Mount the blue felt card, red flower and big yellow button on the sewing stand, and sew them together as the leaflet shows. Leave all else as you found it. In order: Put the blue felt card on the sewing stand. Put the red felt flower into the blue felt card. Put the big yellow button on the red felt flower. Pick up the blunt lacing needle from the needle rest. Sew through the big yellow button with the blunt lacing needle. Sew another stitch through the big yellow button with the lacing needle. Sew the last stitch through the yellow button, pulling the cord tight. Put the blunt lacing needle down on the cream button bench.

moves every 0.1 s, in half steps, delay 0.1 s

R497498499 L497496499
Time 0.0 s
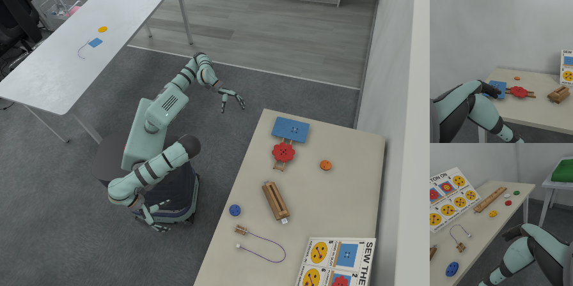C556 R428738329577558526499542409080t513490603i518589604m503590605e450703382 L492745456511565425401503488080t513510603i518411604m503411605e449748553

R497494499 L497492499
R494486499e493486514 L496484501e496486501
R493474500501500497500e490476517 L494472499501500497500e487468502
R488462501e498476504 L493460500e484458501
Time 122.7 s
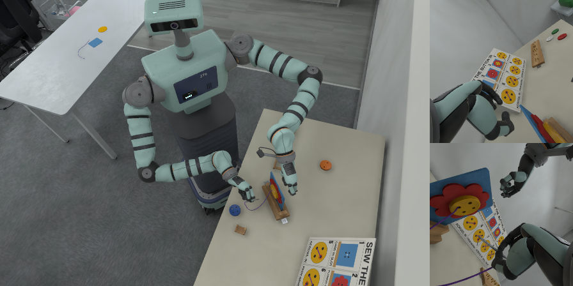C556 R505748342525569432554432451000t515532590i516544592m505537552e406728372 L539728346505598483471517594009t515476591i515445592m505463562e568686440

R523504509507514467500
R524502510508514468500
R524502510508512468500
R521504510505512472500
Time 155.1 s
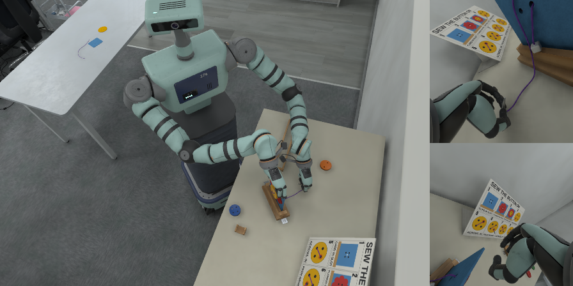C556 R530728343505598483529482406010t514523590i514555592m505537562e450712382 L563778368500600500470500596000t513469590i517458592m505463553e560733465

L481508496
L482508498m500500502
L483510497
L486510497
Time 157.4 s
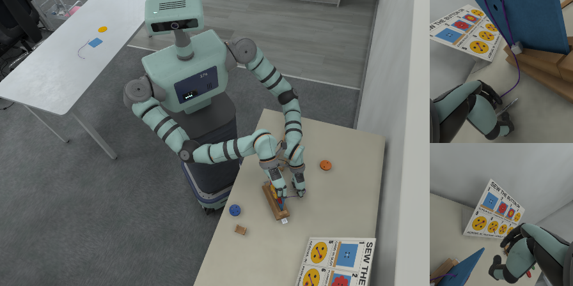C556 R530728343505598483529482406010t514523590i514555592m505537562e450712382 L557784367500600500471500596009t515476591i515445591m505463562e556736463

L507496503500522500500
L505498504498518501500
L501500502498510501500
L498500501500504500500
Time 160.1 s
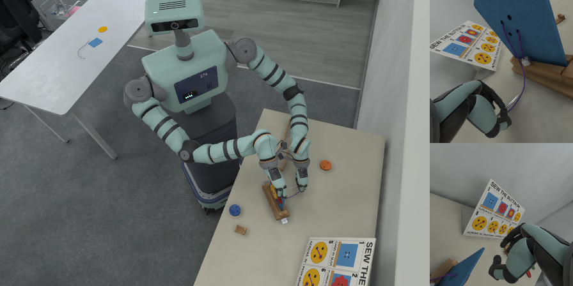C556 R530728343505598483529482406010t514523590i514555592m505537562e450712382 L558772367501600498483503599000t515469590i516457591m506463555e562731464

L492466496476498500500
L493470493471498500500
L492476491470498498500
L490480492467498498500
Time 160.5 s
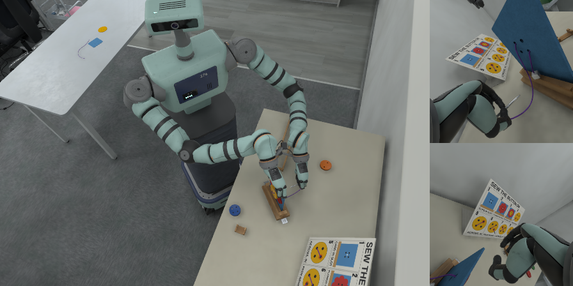C556 R530728343505598483529482406010t514523590i514555592m505537562e450712382 L557765365501598481482519597000t515469590i516457591m506463554e562732469

L489480491464498497500
L491482490464498497500
L491482490463498499500
L489484491463498499500
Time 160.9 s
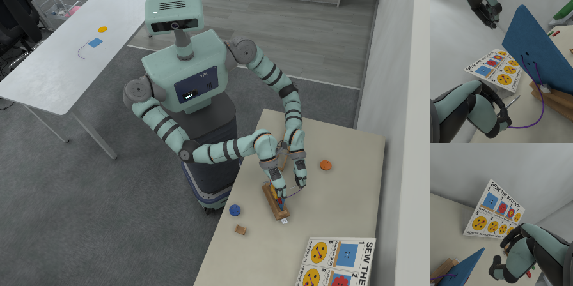C556 R530728343505598483529482406010t514523590i514555592m505537562e450712382 L556761361503590457481543588000t515469590i516457591m506463554e557739474

L488484489464498497500
L488484489464498497500
L486486490467498498500
L483490490470498498500
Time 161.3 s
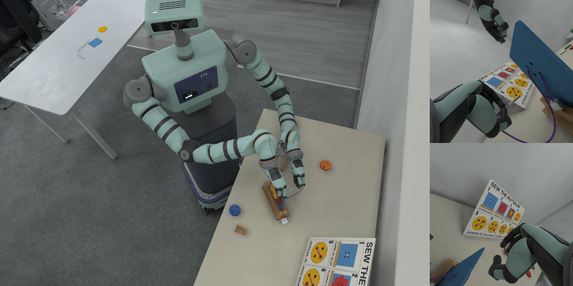C556 R530728343505598483529482406010t514523590i514555592m505537562e450712382 L554757358504575434481565573000t515469590i516457591m506463554e548746477

L476492490480498499500
L469494490490500499500
L477496494494500499500
hold
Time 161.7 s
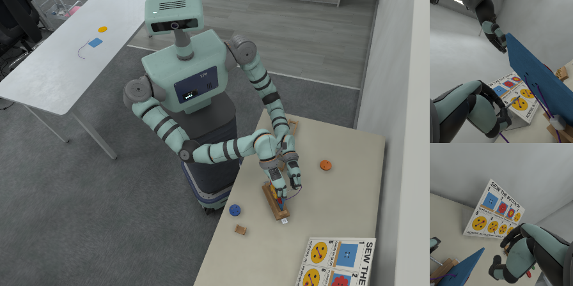C556 R530728343505598483529482406010t514523590i514555592m505537562e450712382 L549755355505564424481576562000t515469590i516457591m506463554e538752476

L496496501
hold
hold
hold
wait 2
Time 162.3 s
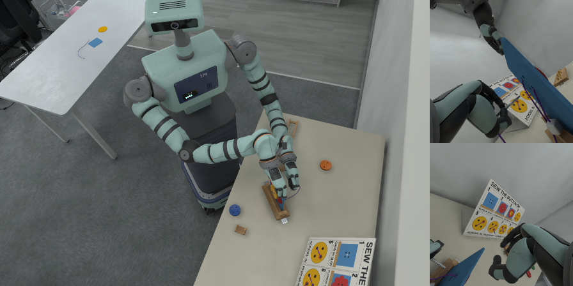C556 R530728343505598483529482406010t514523590i514555592m505537562e450712382 L548755355506563423481577562000t515469590i516457591m506463554e537753476

L493496497499506498500
L491496494501512497500
L490496492501516497500
L488496493501516497500
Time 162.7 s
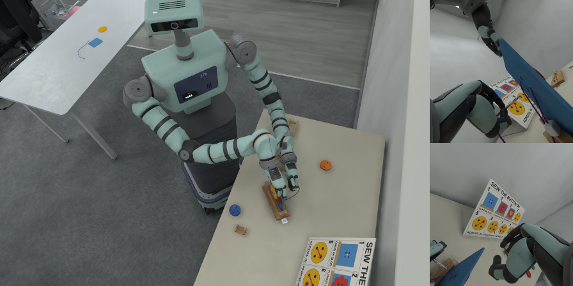C556 R530728343505598483529482406010t514523590i514555592m505537562e450712382 L547755354502563423486577563000t515469590i516457591m506463554e540751476

L489496495502514499500
L491496497502512499500
L492496498
L492498503
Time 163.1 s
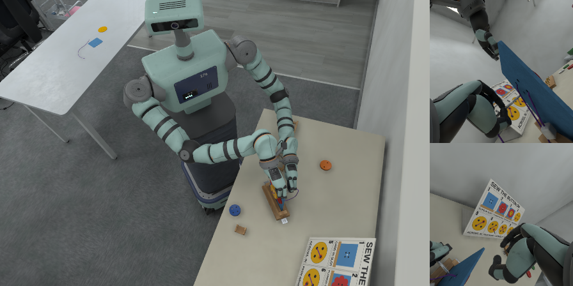C556 R530728343505598483529482406010t514523590i514555592m505537562e450712382 L545755353495564423493576564000t515469590i516457591m506463554e548746474

L493496504
L493496504
L492496503
L491496501
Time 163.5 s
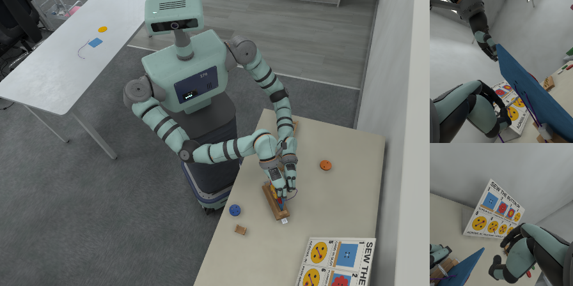C556 R530728343505598483529482406010t514523590i514555592m505537562e450712382 L544755353495564423493576564000t515469590i516457591m506463554e548746475

L490496499
L488496501
L487498499
L486498497
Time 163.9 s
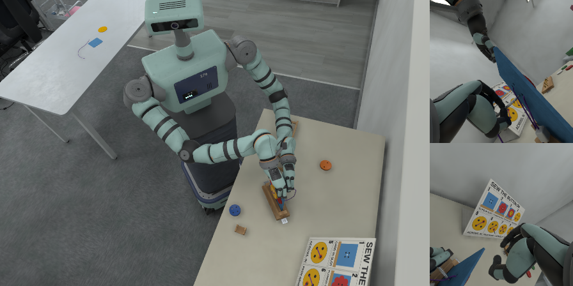C556 R530728343505598483529482406010t514523590i514555592m505537562e450712382 L543755353495564423493576564000t514469590i516457591m506463554e547747475

L482496495
L478496496
L478496496
L481496496
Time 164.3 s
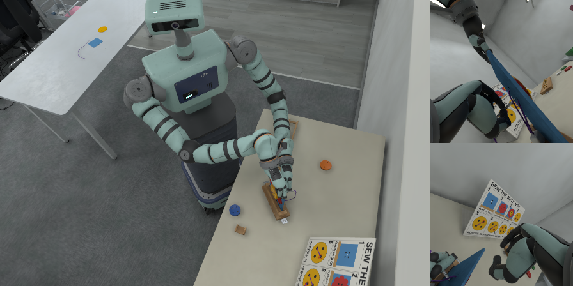C556 R530728343505598483529482406010t514523590i514555592m505537562e450712382 L540756352495564423493576564000t514469590i516457591m506463554e545748474

L483498497
L484498498
L490498499
L494496499
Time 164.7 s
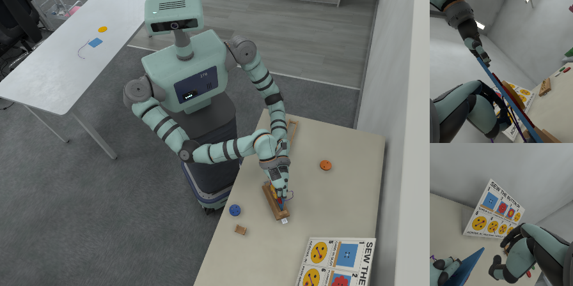C556 R530728343505598483529482406010t514523590i514555592m505537562e450712382 L537756351495564423493576564000t514469590i516457591m506463554e542749473

hold
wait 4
L496498501
L492498498
hold
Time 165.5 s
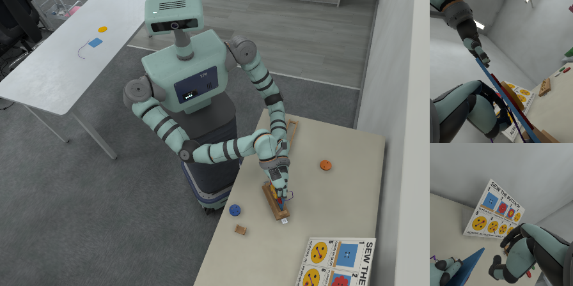C556 R530728343505598483529482406010t514523590i514555592m505537562e450712382 L536756351495564423493576564000t514469590i516457591m506463554e542749473

L496496501t501495498m500499499
Lt500498499i500500499m500500501
Lt500503500i499494500m500502503
Lt500506500i499489500m500502507
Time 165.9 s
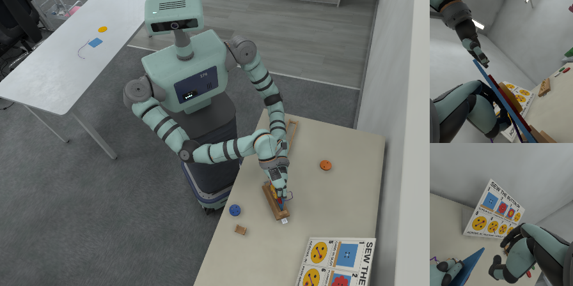C556 R530728343505598483529482406010t514523590i514555592m505537562e450712382 L536756351495564423493576564000t514469590i516456591m506463553e541750472

Lt500507501m500500507
hold
Lt500502500m500499503
hold
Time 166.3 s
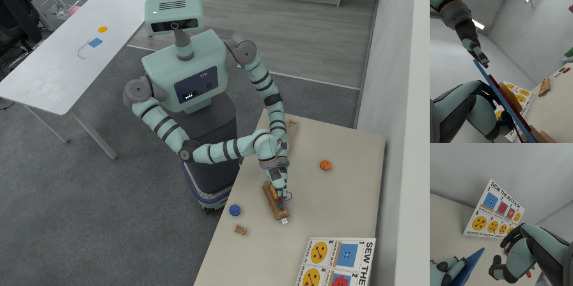C556 R530728343505598483529482406010t514523590i514555592m505537562e450712382 L536756351495564423493576564008t514475591i515446591m506464561e541750472

L497496502
L498492508
L502488513
L513486515
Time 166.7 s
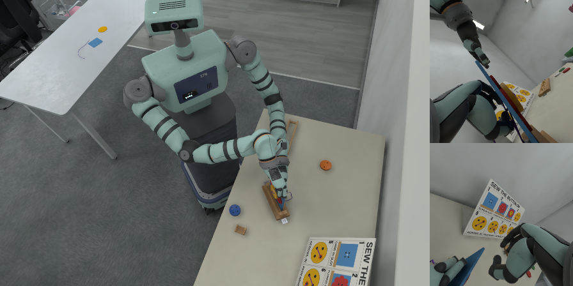C556 R530728343505598483529482406010t514523590i514555592m505537562e450712382 L536755352495564423493576564009t514476590i515446591m506463562e542750473

L524490515
L532494515
L538494513
L541496514
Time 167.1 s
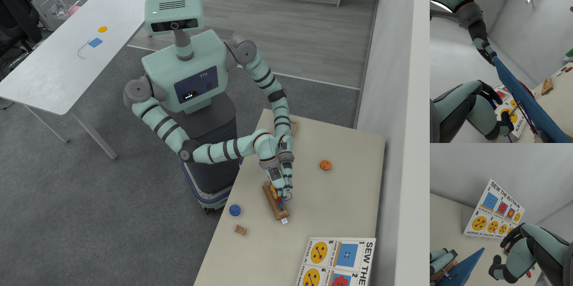C556 R530728343505598483529482406010t514523590i514555592m505537562e450712382 L542754355495564423493576564009t514476590i515446591m506463562e546747476

L535496513
L521496510
hold
L500496500
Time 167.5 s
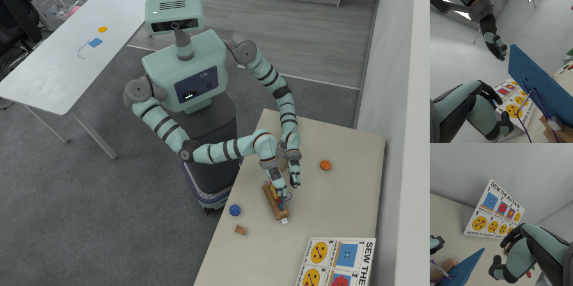C556 R530728343505598483529482406010t514523590i514555592m505537562e450712382 L549753357495564423493576564009t514476590i515446591m506463562e552744479

hold
hold
L497496502
hold
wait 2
